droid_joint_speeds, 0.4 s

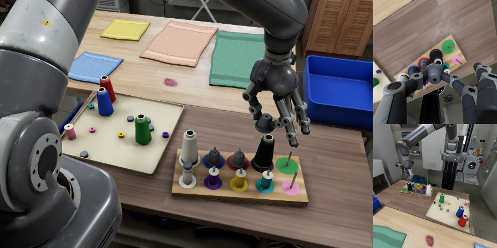R joints -13 60 -55 94 36 67 32, 593 -252 1032, -2 -4 -100, -35 -94 4, 27, tips 0 -27 176, 30 99 175, 0 23 178, -30 99 175. Torso joints 935. Base. Camera -98 -311 1620, 68 28 -68, 39 -92 0

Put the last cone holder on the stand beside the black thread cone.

[0.47, 0.35, 0.13, -0.57, 0.01, 0.09, -0.01, 0.92, 0.000, 0.000, 0.000, 0.000, 0.000, 0.000, 0.000, 0.000, 0.000, 0.000, 0.000, 0.000, 0.001, 0.000, 0.000, 0.000]
